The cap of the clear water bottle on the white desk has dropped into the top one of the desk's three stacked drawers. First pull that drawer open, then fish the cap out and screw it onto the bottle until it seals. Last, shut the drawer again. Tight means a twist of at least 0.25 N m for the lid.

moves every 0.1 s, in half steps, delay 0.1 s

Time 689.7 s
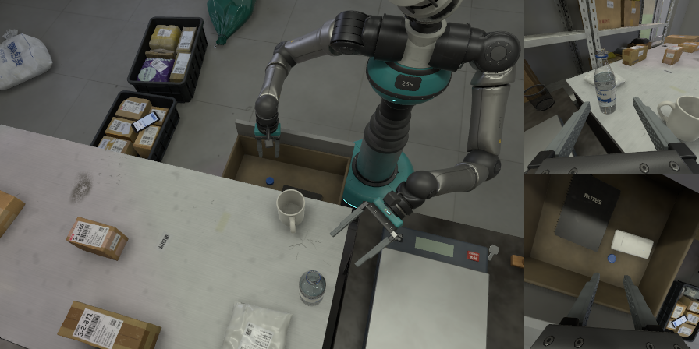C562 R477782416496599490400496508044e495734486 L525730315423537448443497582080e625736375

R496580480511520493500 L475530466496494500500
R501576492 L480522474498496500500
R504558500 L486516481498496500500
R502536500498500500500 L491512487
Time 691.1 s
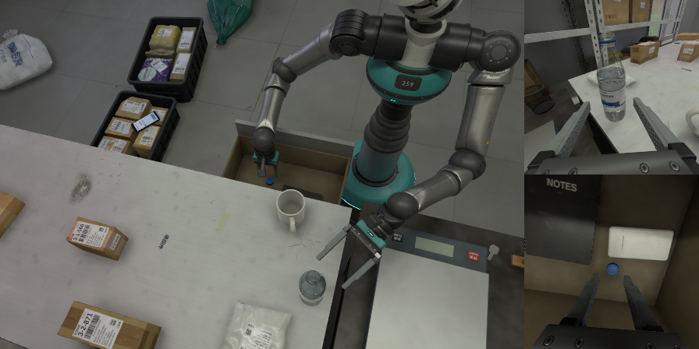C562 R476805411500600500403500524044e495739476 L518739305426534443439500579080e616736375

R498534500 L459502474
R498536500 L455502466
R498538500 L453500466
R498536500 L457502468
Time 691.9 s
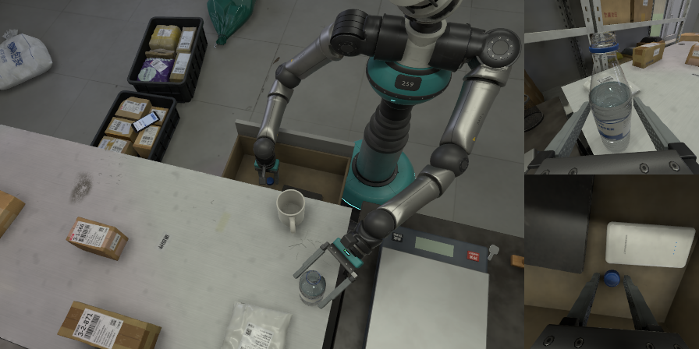C562 R475818411500600500403500524044e498743473 L502740294425535443439500579080e599722371

hold
R500500502500500500492 L500500500500498500492
hold
L500500500500500500492
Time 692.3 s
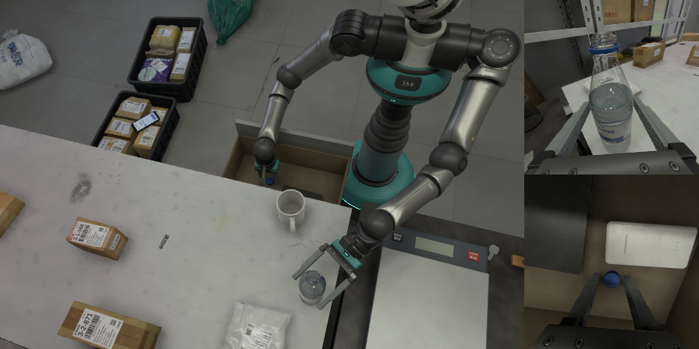C562 R475819411500600500403500524044e499744473 L502740294426535442439500579075e598722371

L500500500500500500492
hold
L500500500500500500492
R500500498500500500492
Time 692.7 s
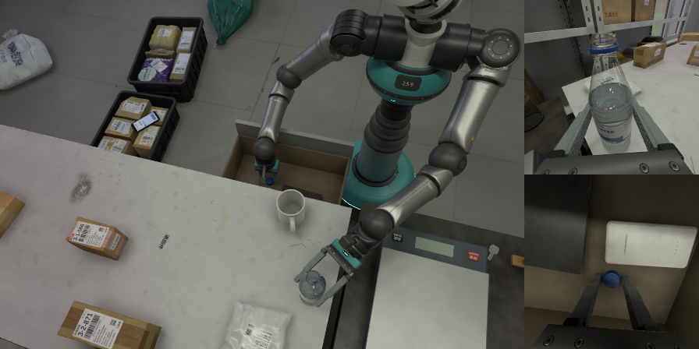C562 R475819411500600500403500524036e499744473 L502739294426534442439500579062e598722371

L500502500500500500492
R500500500500500500492
hold
R500500500500500500492
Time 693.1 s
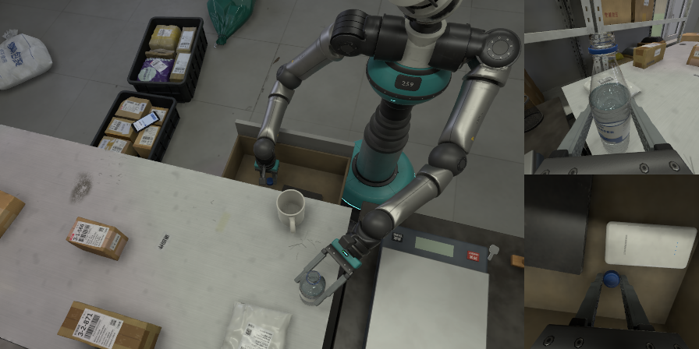C562 R475819411500600500403500524031e499744473 L502739294426534442439500579058e598722371

L502500500500500500492
hold
L502502500500500500492
hold
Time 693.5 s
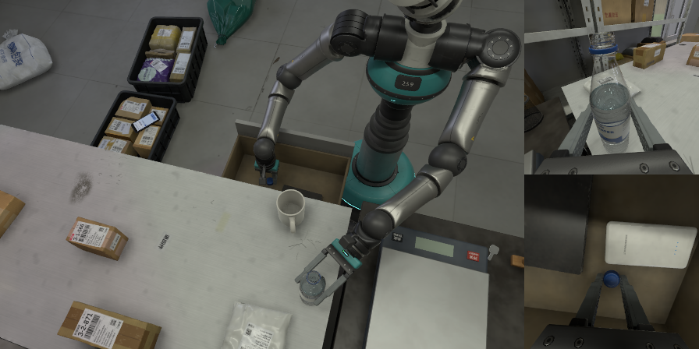C562 R475819411500600500403500524031e499744473 L502739294426534442439500579057e598722371

R500496500 L500500500
R502478498500498500500 L502492502
R504456496500492500500 L503484506
R511434487500476500500 L503476514498502500500
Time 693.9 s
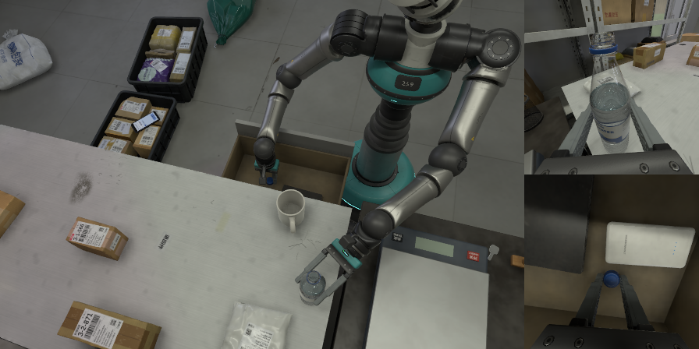C562 R475816411500600500403500523031e497742474 L502739294426535442438500579057e599722371

R518416478500458500500 L504474520498504500500
R524404472500448498500 L508480527500504500500
R525400468500444498500e464468479 L509484537500506502500
R523400466500442498500e463466469 L512490545500506502500
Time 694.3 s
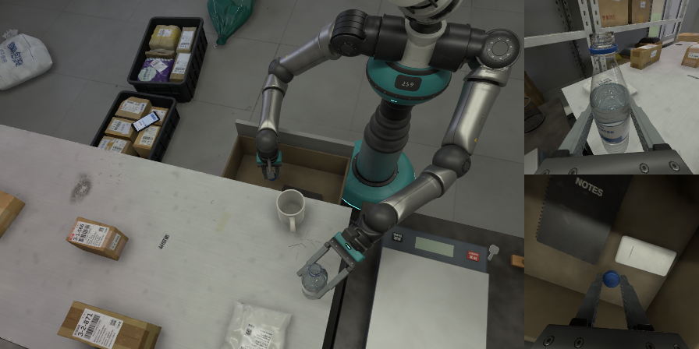C562 R479796405500600499400500491031e489735472 L504735299425535444440500580057e604726372

R523400464500442498500e449446464 L515496551500508500500
R525402464500442498500e438426459 L515498555500508500500
R525402464500444498500e446422453 L517498557500510500500
R523400462502444498500e457430448 L517498559500510502500
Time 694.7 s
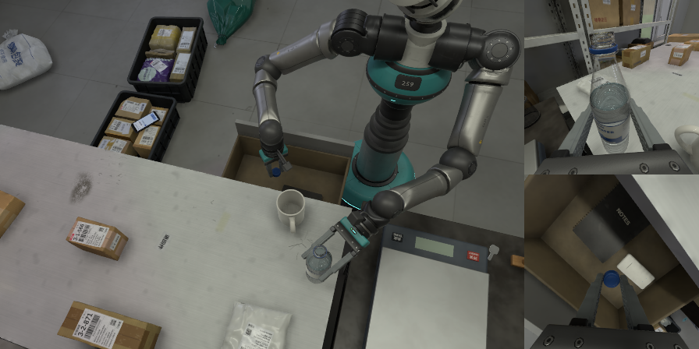C562 R484777398500600499412500453031e480725466 L507734309422535448444500583057e609731374

R523400462502442498500e471444442 L517498559498508502500
R525402462500442498500e481454440 L515500555500508500500
R524402460500442498500e488458433 L515498551500508500500
R522402458500442500500e492456432 L514498547500508500500
